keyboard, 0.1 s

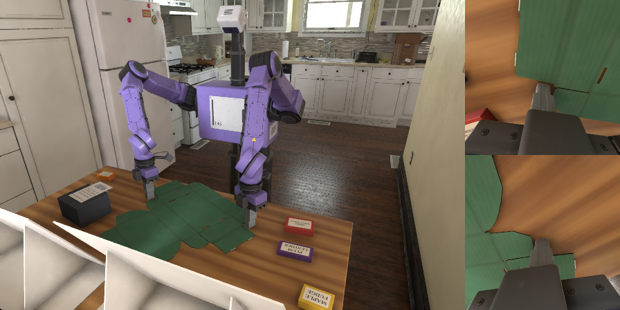R -312 570 924, 0 100 0, -66 0 75, 0. L 49 570 754, 0 100 0, -66 0 75, 0. Base. Camera 582, -1 41 91, 100 1 0

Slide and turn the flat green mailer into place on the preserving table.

R> a1 s2 q1 L> w7 q1
